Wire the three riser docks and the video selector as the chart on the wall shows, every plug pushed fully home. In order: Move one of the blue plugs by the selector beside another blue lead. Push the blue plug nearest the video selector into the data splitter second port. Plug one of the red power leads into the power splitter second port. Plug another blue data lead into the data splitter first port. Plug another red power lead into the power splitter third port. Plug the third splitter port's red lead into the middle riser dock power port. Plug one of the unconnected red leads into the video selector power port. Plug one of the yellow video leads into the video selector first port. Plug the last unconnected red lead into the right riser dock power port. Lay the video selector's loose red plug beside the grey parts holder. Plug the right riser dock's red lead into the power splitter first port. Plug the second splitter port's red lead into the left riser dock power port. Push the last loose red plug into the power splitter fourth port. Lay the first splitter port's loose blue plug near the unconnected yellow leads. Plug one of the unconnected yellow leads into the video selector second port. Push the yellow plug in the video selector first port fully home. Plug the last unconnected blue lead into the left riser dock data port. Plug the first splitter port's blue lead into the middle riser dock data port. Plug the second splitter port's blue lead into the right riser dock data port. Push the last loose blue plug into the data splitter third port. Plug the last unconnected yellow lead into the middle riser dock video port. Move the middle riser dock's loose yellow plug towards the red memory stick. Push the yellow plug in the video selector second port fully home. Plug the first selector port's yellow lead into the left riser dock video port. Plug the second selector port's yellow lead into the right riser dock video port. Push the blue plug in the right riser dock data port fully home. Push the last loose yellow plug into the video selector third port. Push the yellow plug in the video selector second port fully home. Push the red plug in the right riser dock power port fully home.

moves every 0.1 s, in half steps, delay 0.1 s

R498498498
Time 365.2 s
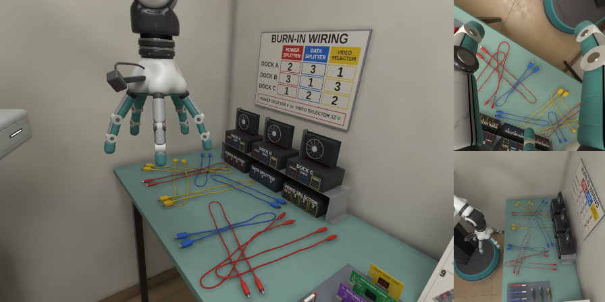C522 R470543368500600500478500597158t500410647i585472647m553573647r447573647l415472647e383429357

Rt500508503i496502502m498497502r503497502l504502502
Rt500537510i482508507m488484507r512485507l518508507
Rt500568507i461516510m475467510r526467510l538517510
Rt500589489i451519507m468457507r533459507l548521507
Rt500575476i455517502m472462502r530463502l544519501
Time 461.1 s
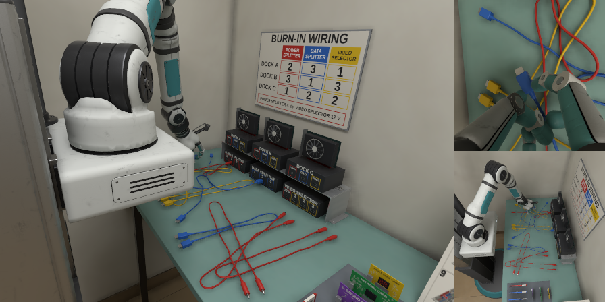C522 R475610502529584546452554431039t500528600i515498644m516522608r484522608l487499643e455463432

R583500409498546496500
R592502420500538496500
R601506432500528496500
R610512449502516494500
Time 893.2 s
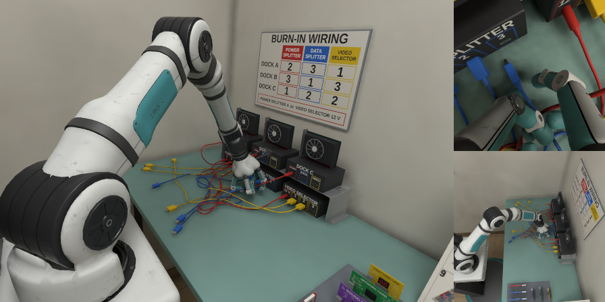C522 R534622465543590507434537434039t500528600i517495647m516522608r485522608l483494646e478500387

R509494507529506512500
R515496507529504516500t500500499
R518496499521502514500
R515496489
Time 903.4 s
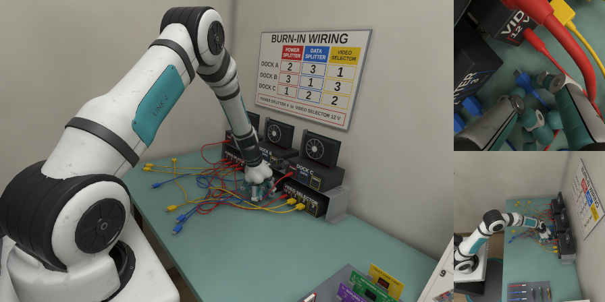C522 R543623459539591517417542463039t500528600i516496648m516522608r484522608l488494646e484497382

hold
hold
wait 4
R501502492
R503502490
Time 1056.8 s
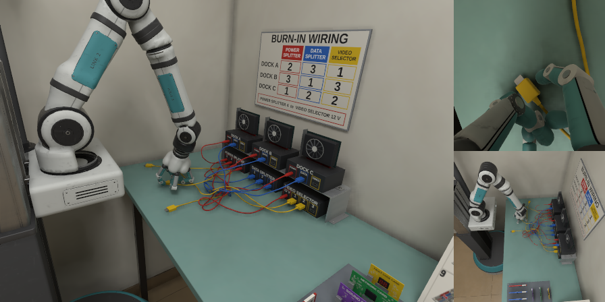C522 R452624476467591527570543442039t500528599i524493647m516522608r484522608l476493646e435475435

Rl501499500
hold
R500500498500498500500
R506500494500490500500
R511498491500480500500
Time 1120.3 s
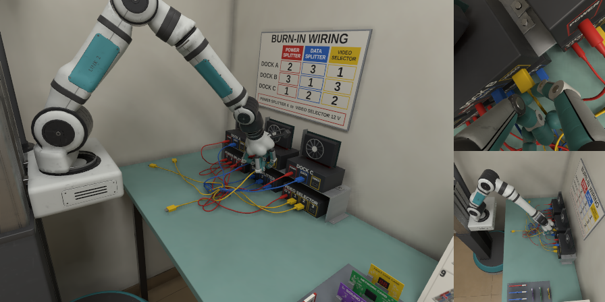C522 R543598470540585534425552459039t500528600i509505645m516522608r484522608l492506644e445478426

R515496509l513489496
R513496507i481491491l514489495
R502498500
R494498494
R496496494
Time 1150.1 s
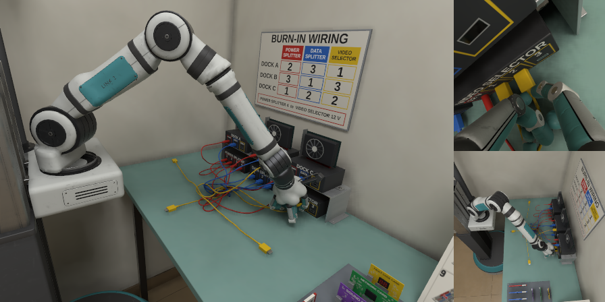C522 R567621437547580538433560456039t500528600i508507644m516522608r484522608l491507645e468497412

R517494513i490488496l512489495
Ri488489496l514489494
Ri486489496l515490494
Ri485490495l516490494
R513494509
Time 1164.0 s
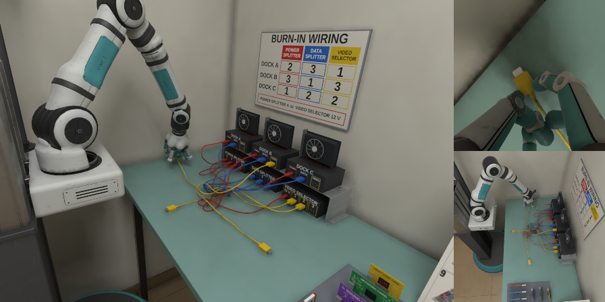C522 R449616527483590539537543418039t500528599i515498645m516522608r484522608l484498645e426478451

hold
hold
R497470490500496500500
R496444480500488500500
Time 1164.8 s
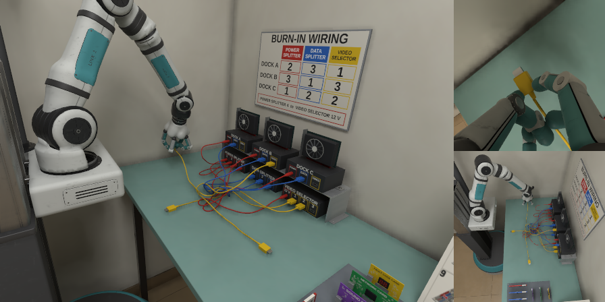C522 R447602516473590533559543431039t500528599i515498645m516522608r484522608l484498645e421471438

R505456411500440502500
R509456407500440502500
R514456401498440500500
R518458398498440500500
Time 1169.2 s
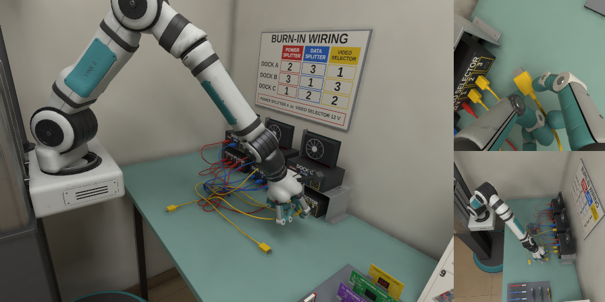C522 R560610410552584516420554475039t500528599i515498645m516522608r484522608l484498645e458486406

R539550559496456506500
R527542562496470506500
R514528551498486504500
R505512534498496502500
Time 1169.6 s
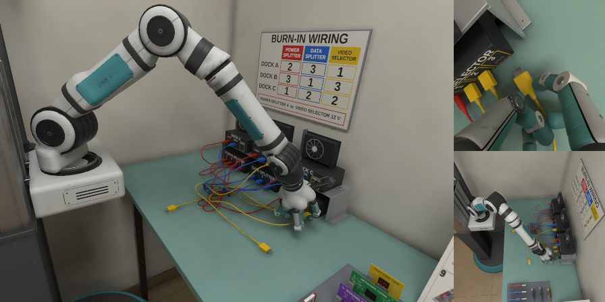C522 R568620423541587527428549452039t500528600i515498645m516522608r484522608l484498645e468496409

R501502514
hold
hold
hold
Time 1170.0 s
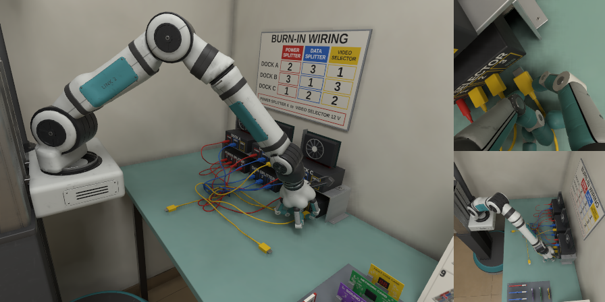C522 R569621426541587527428549451039t500528599i515498645m516522608r484522608l484498645e468497410

hold
R498498500
R496498502
hold
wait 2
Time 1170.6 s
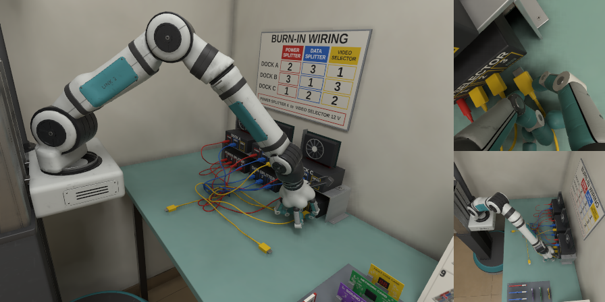C522 R568621426541587527428549451039t500528600i515498645m516522608r484522608l484498645e468497411

R502498504500498502500
R509498509
R511498509
R506498506
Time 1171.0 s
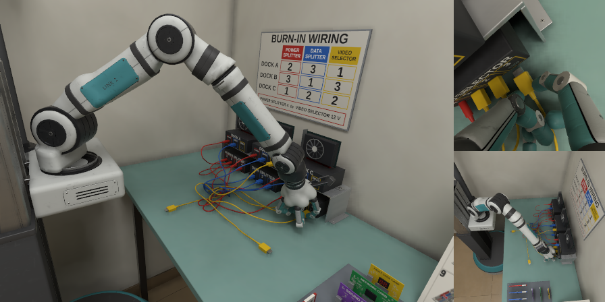C522 R570621428540588527428548451039t500528599i515498645m516522608r484522608l484498645e469498411

R502498502
hold
R498498500
hold
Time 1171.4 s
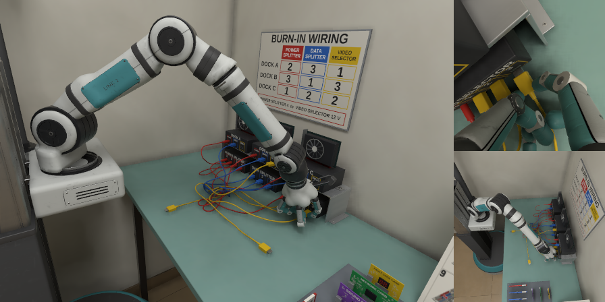C522 R571621428540588527428548451039t500528600i515498645m516522608r484522608l484498645e470499411

hold
R498498500
R500498502
R500498504
R500498502
R500500500
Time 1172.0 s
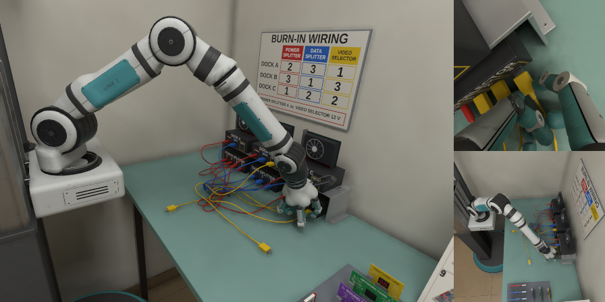C522 R571622429540588527428548451039t500528599i515498644m516522608r484522608l484498645e470499412

R500500500
hold
R500496502
hold
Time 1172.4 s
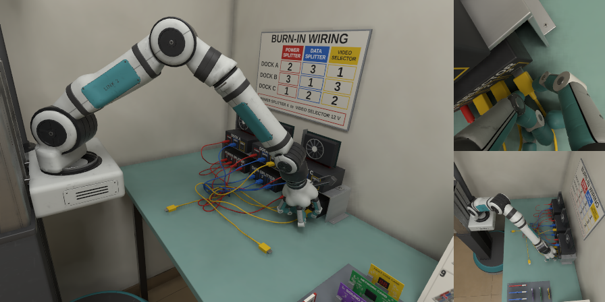C522 R571622429540588527428548451039t500528600i515498644m516522608r484522608l484499644e470499412

hold
hold
R500498502
R502498502
R502498504
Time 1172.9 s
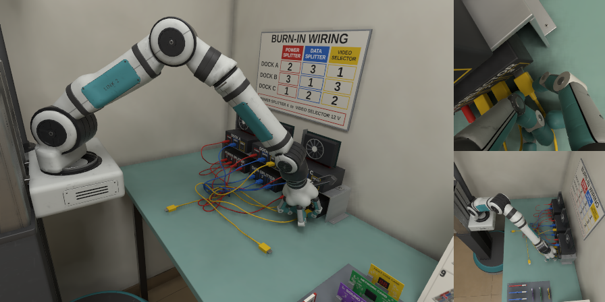C522 R571622429540588527428548451039t500528599i515499644m516522608r484522608l484499644e470499412

hold
hold
R502498502502500498500
R504496504
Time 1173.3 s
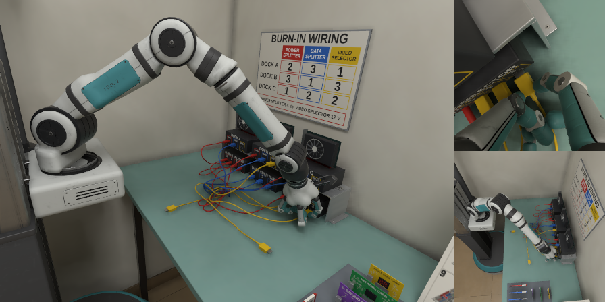C522 R572621429540588527428548451039t500528600i516500644m516522608r484522608l484500644e470499412

R504496504502500496500
R506496506502500496500
R508498505504500496500
R509498507504500494500
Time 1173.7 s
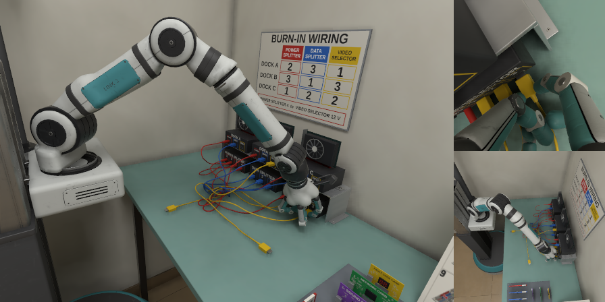C522 R573621430542586529429551451039t500528599i515502643m516522608r484522608l484502643e470500412

R506498506
hold
hold
R506498506
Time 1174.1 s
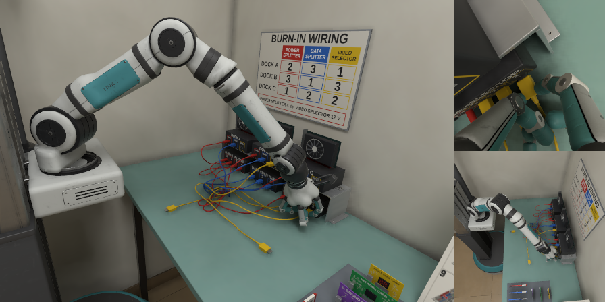C522 R573621430543585530430552452039t500528600i515503643m516522608r484522608l484503643e470499411

hold
R502500502
R498500500
R496500498
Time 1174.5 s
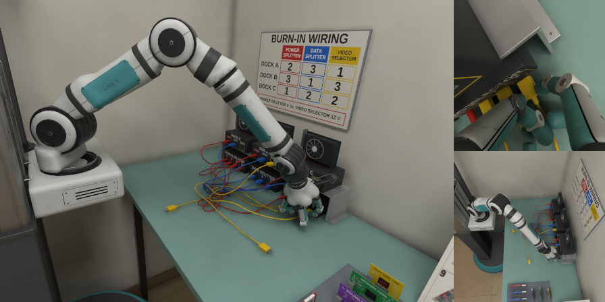C522 R573621430543585530430553452039t500528599i515503643m516522608r484522608l484503643e470499411

R496500496
R496500498
hold
hold
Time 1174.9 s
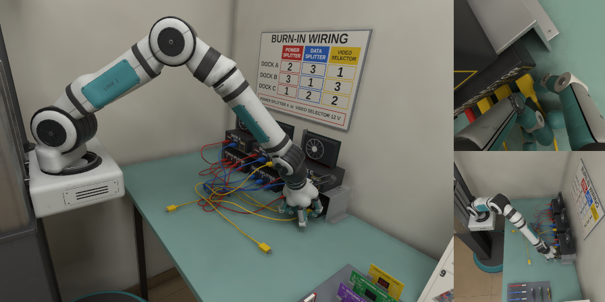C522 R572621429543585530430553452039t500528599i515501644m516522608r484522608l484500644e470499411

Ri500498498l498498499
Ri509497500l491497499
Ri509497499
Ri509497499l490497500
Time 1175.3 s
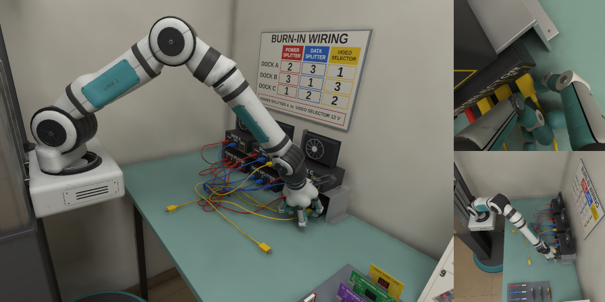C522 R572621429544585530430553452039t500528600i520499643m516522608r484522608l481499642e470499411

Ri505499500l491498502
Ri500500501l493500504
Ri498501501l501504503
Rl507506500
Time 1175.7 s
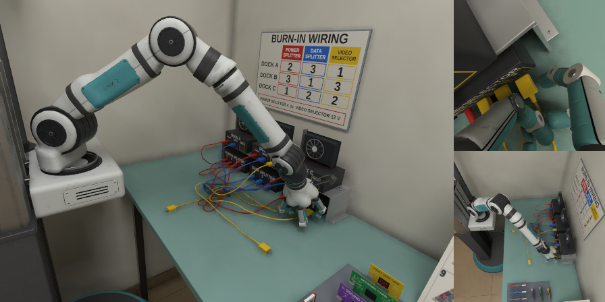C522 R572621429544585530430553452039t500528599i525497643m516522608r484522608l478497642e470499411

Rl508507500
Rl508506500
Rl504502501
Rl500497501
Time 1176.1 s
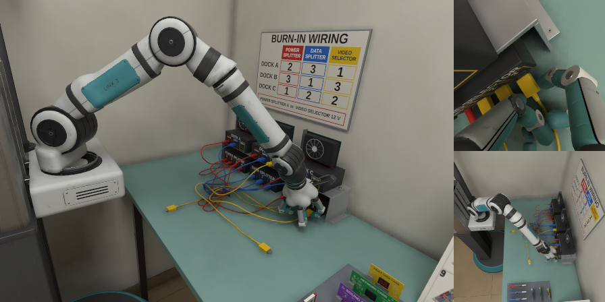C522 R572621430543585530430553452039t500528600i524498643m516522608r484522608l485504643e470499411

Rl494492500
Rl493489500
R498494498i499500500l493493500
R496492496i498498502l499498502
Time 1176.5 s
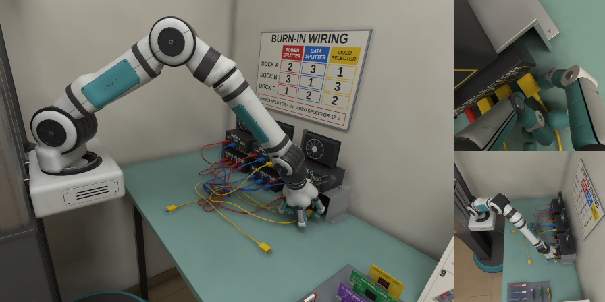C522 R572621430544585530430553452039t500528599i524498643m516522608r484522608l481495644e470499411

R492492495i497497503l503501502
R487496493l506501501
R487498487502498498500i497498501l504501501
R489500485
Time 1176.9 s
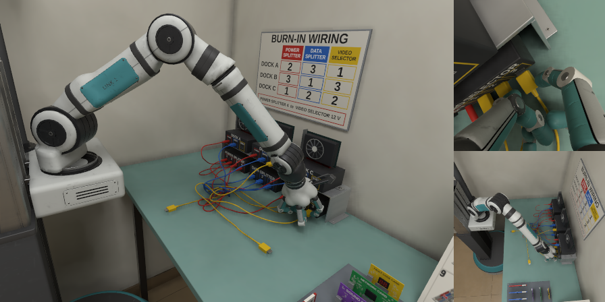C522 R571620428544585530430553452039t500528600i521495646m516522608r484522608l483495646e469497410

R491508489502500498500l501500501
R492514495
R496512496
R498504498l501499500
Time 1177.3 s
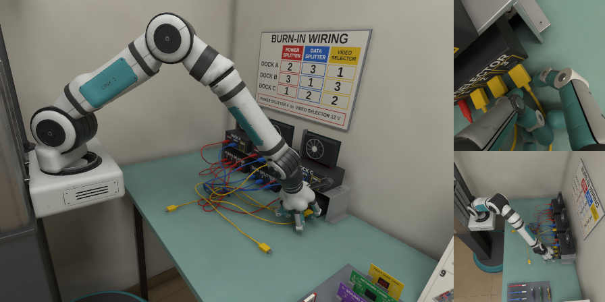C522 R569623426545584531431554452039t500528599i519494646m516522608r484522608l484495647e469498409

R498500500l501500500
hold
Rl502500499
hold
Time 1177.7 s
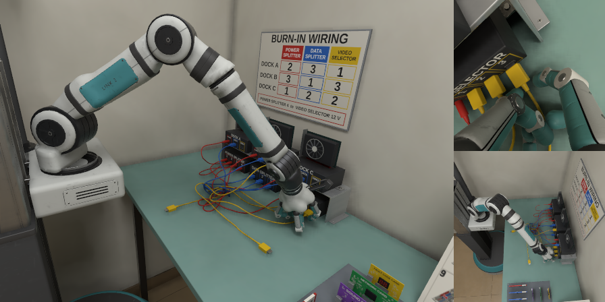C522 R569623426545584531431554452039t500528600i519494646m516522608r484522608l484495647e469498409

hold
R498500500
R498502500l501499500
R498502500l500499500
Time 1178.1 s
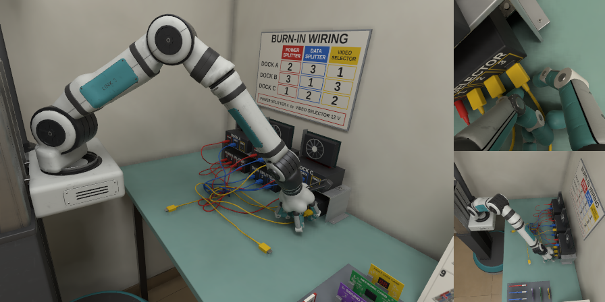C522 R569623426545584531431554452039t500528599i519494646m516522608r484522608l485495646e469498409

hold
R498498500l499500500
hold
Ri491503500l508503499
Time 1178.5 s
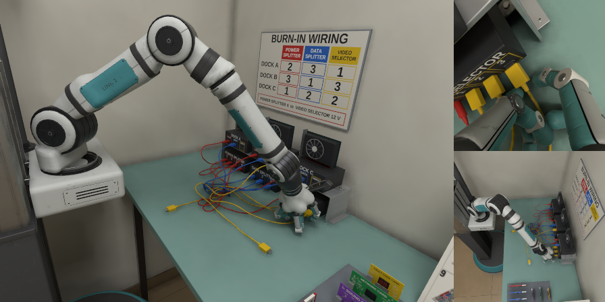C522 R569624426545584531431554452039t500528600i519494646m516522608r484522608l485495646e469498409

Rl510504498
Ri491503499l511504497
Ri490503497l511503496
Ri490503497l512504495
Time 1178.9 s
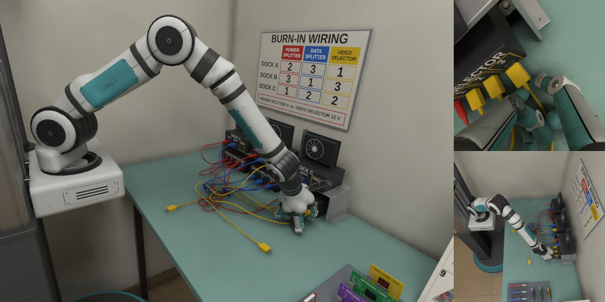C522 R569624426545584531431554452039t500528600i511497647m516522608r484522608l493498646e469498409

Ri487503495l514504493
Ri485502493l516504490
Ri483502491l516502489
Rl515500490
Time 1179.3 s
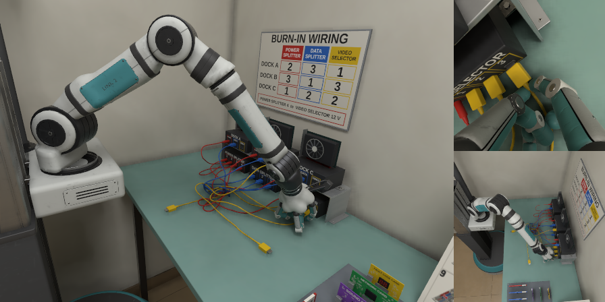C522 R569624426545584531431554452039t500528599i510498648m516522608r484522608l493499647e469498409

Rl514499491
Rl514498491
hold
hold
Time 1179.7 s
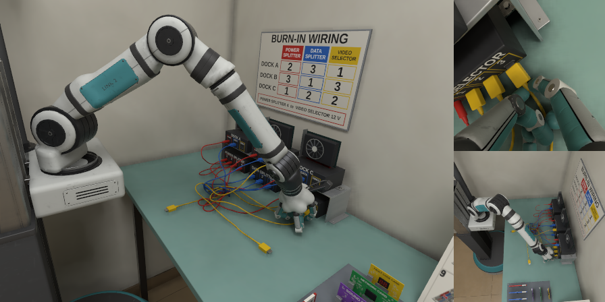C522 R569624426545584531431554452039t500528600i509497647m516522608r484522608l492498647e469498409

R498494504
R500490506
R503488508
R505488508
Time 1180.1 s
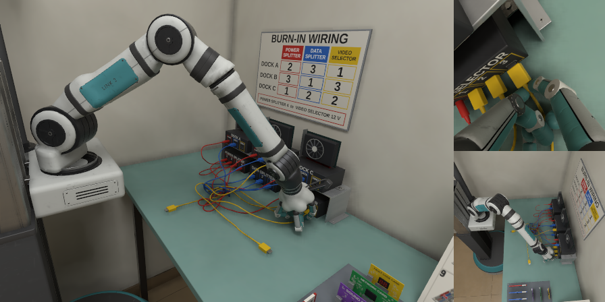C522 R569623427545584531431554452039t500528599i509499647m516522608r484522608l492500646e469498410

R505490508
R507492507
hold
R504496506
